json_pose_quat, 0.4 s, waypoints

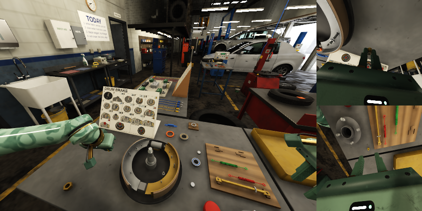R 383 -326 1065, 0 -1 -100, 100 0 0, 32. L 406 325 977, 37 8 -93, -23 97 0, 11. Base. Head 14 31. Camera 155 23 1394, 83 21 -51, 25 -97 0
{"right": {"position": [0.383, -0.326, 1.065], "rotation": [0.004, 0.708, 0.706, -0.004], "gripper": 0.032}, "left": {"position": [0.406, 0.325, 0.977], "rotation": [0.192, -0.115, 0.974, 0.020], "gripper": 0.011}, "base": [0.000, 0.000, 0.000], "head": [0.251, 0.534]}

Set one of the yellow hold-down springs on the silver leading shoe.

{"right": {"position": [0.383, -0.327, 1.065]}, "left": {"position": [0.419, 0.286, 0.995], "rotation": [0.173, -0.418, 0.888, 0.082], "gripper": 0.006}}
